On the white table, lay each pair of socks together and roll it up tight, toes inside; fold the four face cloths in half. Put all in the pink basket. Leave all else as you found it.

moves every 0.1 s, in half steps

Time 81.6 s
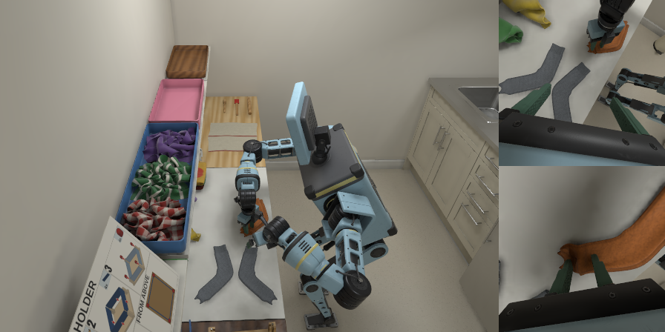C538 R502833551502600502558497581036e506771627 L515784492480587546592500539110e585758422

hold
R502504501
hold
hold
hold
hold
hold
hold
hold
hold
hold
hold
hold
hold
R502506501
hold
R502504501
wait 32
R500506500500500500496
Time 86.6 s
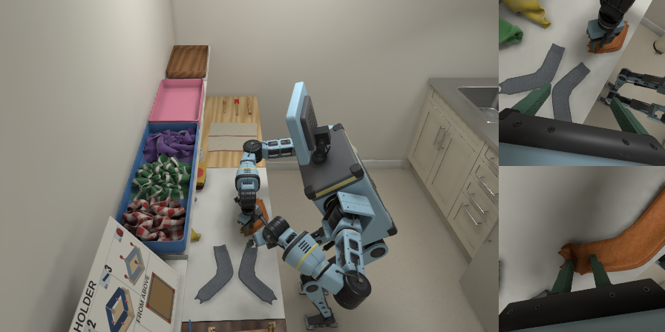C538 R502833551502600502558497581032e506771627 L515784492480587546592500539110e585758422

hold
R501504503501500498496
hold
R502504501502500501497
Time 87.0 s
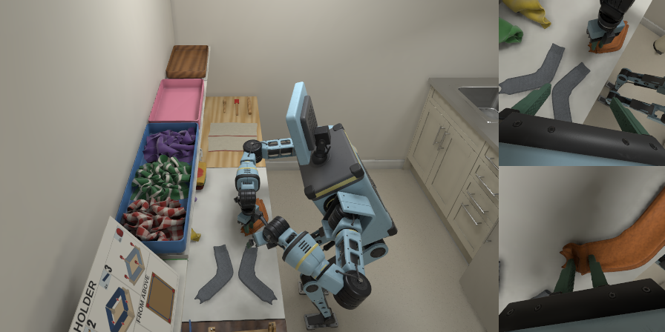C538 R502833551502600502558497581026e506771627 L515784492480587546592500539110e585758422

hold
R502504501501500498496
hold
R499506502500500500497
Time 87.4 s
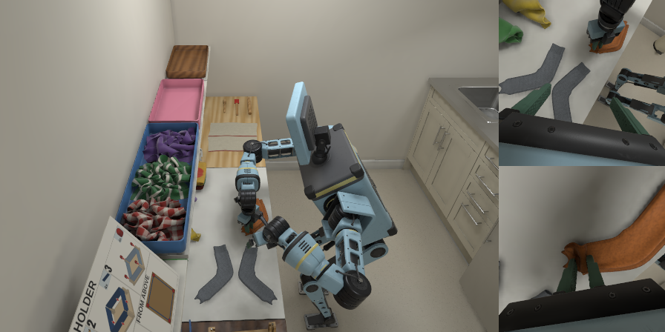C538 R502833551502600503558497581019e506771627 L515784492480587546592500539110e585758422

R500504500500500500500
R502504501501500498496
hold
R500504500500500500497
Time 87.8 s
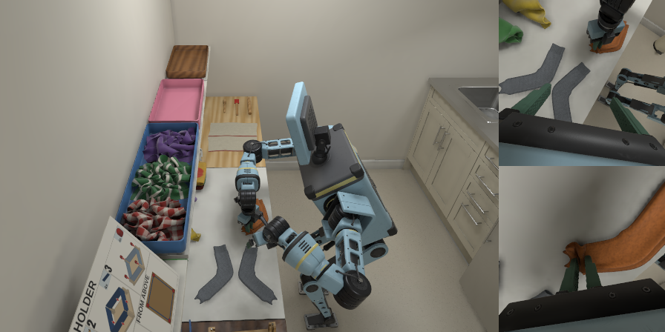C538 R502833551502600503558497581013e506771627 L515784492480587546592500539110e585758422

hold
R499504502500500500497
hold
R502506501500500500497
